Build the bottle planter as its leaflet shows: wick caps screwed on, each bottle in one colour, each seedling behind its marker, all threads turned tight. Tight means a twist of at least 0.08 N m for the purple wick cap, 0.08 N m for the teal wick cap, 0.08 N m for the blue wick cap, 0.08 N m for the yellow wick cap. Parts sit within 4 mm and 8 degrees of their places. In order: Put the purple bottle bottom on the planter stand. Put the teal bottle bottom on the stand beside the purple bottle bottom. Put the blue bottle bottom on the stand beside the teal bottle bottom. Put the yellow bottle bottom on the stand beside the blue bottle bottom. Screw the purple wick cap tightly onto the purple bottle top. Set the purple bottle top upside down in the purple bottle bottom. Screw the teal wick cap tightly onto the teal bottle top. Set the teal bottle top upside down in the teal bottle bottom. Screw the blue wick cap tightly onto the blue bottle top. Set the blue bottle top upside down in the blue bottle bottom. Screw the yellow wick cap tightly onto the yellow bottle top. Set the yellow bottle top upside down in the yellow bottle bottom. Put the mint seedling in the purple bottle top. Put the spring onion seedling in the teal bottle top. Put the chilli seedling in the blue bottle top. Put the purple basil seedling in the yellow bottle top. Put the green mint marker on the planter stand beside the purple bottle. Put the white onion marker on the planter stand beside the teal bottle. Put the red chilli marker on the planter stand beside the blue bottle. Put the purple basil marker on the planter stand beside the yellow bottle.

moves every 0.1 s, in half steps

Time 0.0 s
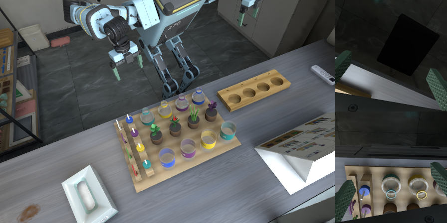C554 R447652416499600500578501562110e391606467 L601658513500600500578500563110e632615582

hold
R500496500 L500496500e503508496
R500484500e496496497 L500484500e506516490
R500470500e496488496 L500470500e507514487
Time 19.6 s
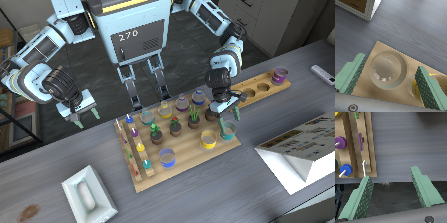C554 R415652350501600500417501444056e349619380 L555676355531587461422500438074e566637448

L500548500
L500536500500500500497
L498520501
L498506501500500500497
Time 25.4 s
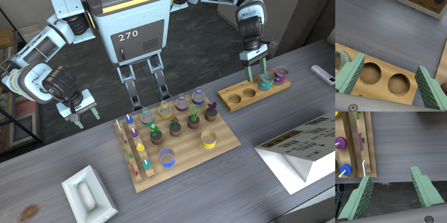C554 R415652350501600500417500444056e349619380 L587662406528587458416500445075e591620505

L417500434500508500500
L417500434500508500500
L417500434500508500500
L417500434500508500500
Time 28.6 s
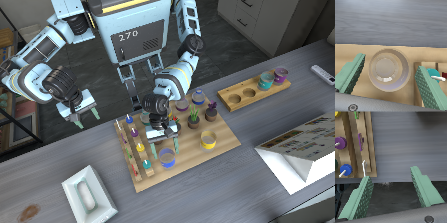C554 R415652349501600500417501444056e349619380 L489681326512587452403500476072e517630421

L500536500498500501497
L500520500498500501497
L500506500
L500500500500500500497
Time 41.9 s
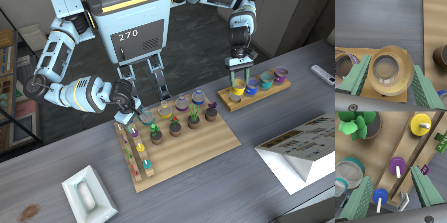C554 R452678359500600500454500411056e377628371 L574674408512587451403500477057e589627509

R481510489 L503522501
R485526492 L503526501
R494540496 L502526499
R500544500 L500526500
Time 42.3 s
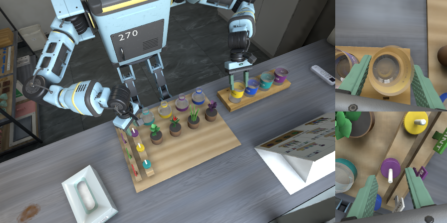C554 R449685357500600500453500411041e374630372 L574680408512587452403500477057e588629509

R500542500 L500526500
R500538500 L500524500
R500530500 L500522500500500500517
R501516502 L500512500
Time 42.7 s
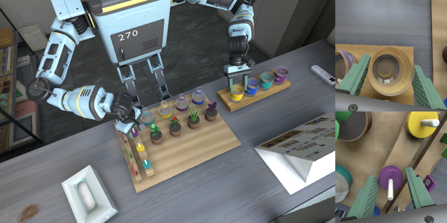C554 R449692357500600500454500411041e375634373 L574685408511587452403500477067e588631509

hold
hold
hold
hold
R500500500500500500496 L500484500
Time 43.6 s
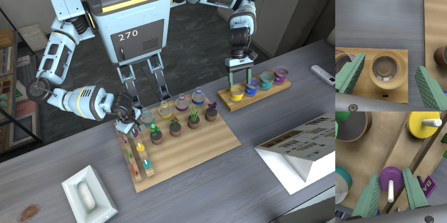C554 R449693357500600500454500411033e375634373 L574674408512587451403500477074e589628509

R500500500500500500496 L500464500
L500484500500500500500
hold
L500500500
R500500500500500500496
R500496500 L500500500500500500516
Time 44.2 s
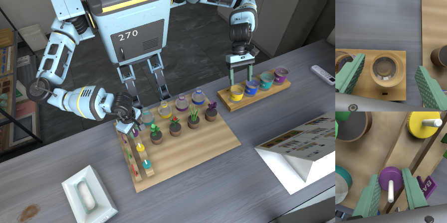C554 R449693358500600500454500411032e375634373 L574670408512587451403500477074e589626509

R500482500 L500498500499500503500
R499462498 L498494501499500507500
R499438498 L498492501498486519500
R501420502 L497490499496468531500
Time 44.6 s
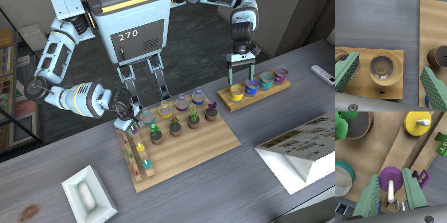C554 R449685357500600500454500411032e374631372 L574669409508587451404493473090e589625510

R509410509500498500500 L496490500496448545500
R522414520500494500500e523460484 L496486502498434557500
R547442539501486502500 L496484502500430563500
R567476556501478502500 L496482500504432565500
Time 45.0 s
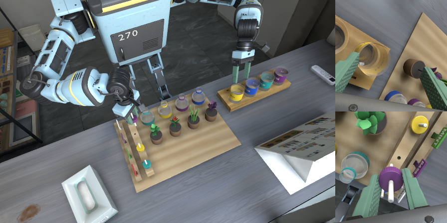C554 R453668360501600499457500410032e380624369 L573667409497587450430463439090e589625512

R575494563500476500500 L496482500507434566500
R576498565500476500500e574482491 L496478500511434566500
R574500566500476500500e578478494 L494478501516434566500
R576498567501476497500e581490501 L494478501518436567500
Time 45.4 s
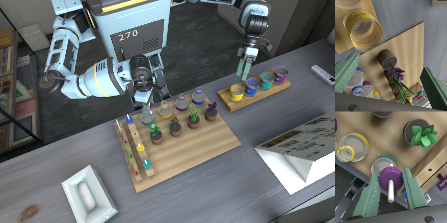C554 R469667374500600500474500403032e397621367 L572662409480584450493448415090e589624512

R576502567502478499500 L494480501523436567500
R578500566500478500500 L494478501527438567500
R576500567500476500500 L494478501532440567500
R576498565499476498500 L495478503536440567500
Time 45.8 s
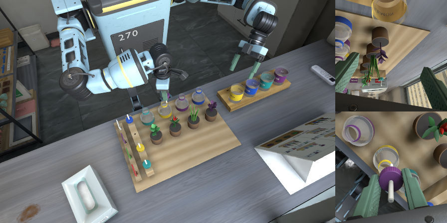C554 R489667391500600500494500400032e416621370 L570657409460578451562484423090e589625512

R571498560499478498500 L495478503540442565500
R565502557500480500500 L494476501542444564500
R545508540500486500500 L495478503545446562500
R525512523501492497500 L496478502550448562500e503496487
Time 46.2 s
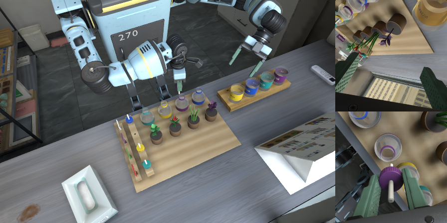C554 R503667402499600500508500400032e432621376 L569652410445570454583540461090e589625510

R511510508501496497500 L494478501554452562500e503496487
R503504501 L494476501556454561500
L495478503558454558500
L496478502562456556500
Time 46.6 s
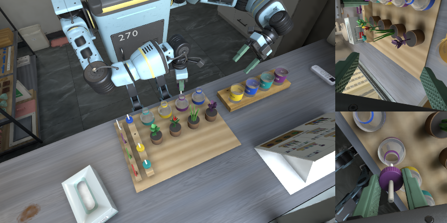C554 R504669403501600500510500401032e433622377 L568647410431559459559579516090e590625507

L496482502566458554500
L496484502568460551500
L496486502569460548500
L498488501566460543500
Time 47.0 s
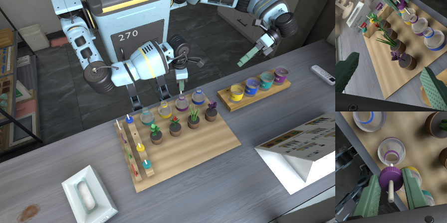C554 R504669403501600500510500401032e433622377 L567643410422550463513571569090e590625504

L499492503557468534500
L500494500544476525500
L500498500525488514500
hold
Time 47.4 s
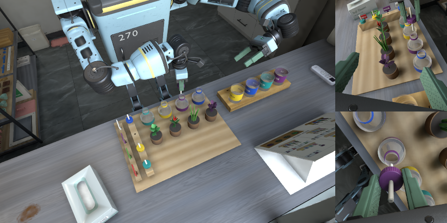C554 R504669403500600500510500401032e433622377 L567642411419547465487544589090e590624503

L500500500500500500500
hold
R500504500
R502520499
R504538500499500503500
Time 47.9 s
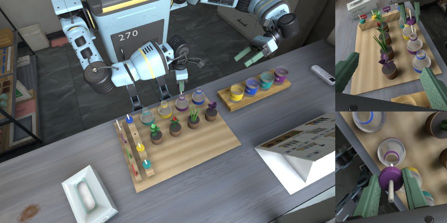C554 R504671403501600500510500401032e432623377 L567642411419547465487544589090e590624503

R504548500
R504548500
R502542499
R502532499
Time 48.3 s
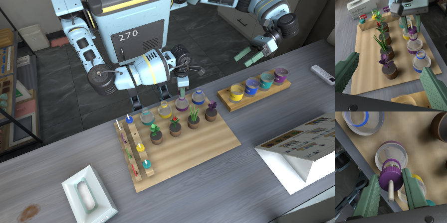C554 R505681403499600500510500401032e433628379 L567642411419547465487544589090e590624503

R500526500
R501522502500504500500
R500514500500526500500
R500504500500550500500
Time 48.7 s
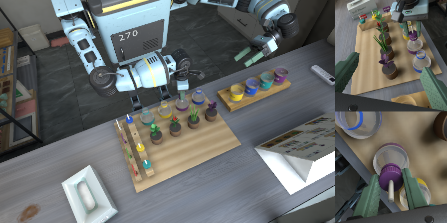C554 R505685403499600500506500400032e433631380 L567642411419547465487544589090e590624503

R500502500500576500500
R502502499500596500500
R502502499500604500500e499516507
R499504498498606501500
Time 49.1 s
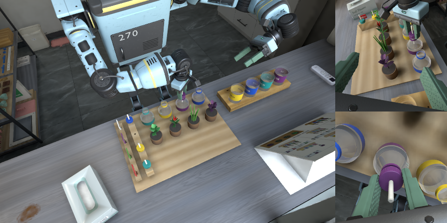C554 R505685403500600500440500420032e432634381 L567642411419547465487544589090e590624503

R499504498498608501500
R500502500500604500500
R500504500500606500500
R500504500500606500500
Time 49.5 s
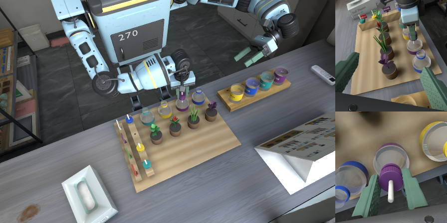C554 R505685403500600499401499488032e432639384 L567642411419547465487544589090e590624503

R500504500500606500500
R498504501500604500500
R498504501500604500500
R500504500500608500500
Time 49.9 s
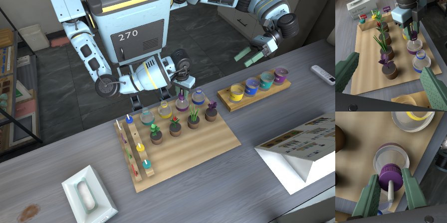C554 R505686403499600499423500563032e432646387 L567642411419547465487544589090e590624503

R500504500502606499500
R500504500502604499500
R500504500500606500500e505526522
R500504500500606500500
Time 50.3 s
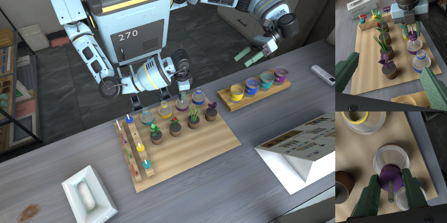C554 R505686403499600499493501600032e433652392 L567642411419547465487544589090e590624503

R500504500500606500500
R500504500500606500500
R500504500500606500500e503520523
R500504500500604500500e500508509
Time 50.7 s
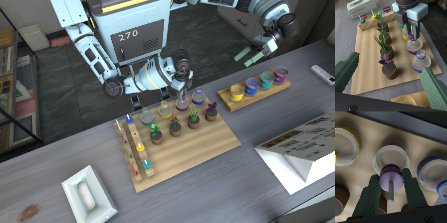C554 R505686403499600499567501575032e434658398 L567641411419547465487544589090e590624503

R499504498502606499500e499504503
R499504498502604499500e498502501
R500504500500606500500e498502501
R500506500500608500500e498502501
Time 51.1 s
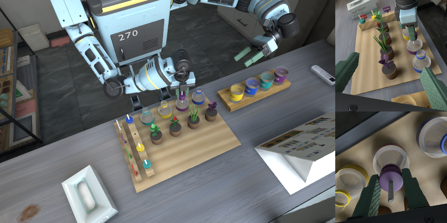C554 R505686403499600500600501504032e434658399 L567642411419547465487544589090e590624503

R500506500500606500500e498502501
R500506500500600500500e498504501
R500506500500586500500e498504501
R500506500500564500500e498502501
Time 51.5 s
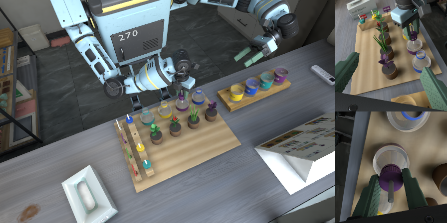C554 R505686403499600500576501435032e434658399 L567642411419547465487544589090e590624503

R500506500500534500500
R500506500500512500500
hold
hold
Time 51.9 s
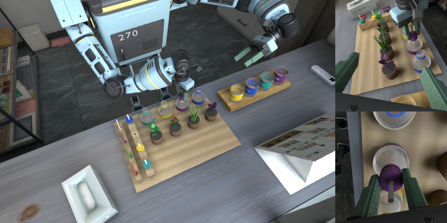C554 R505686403499600500565501424032e434658399 L567642411419547465487544589090e590624503

R500490500e499486485
R500470500e501470470
R499444498e505448457
R497426499502498499500e507434452
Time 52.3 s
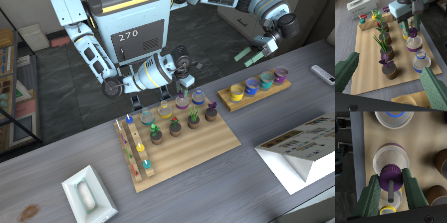C554 R505680403499600499565500424032e435652394 L567642410419547465487544589090e590624503

R499414498504498494500e504434455
R496412493505496488500e493442456
R494426483510478475500e459450445
R491444478511456461500e424460438
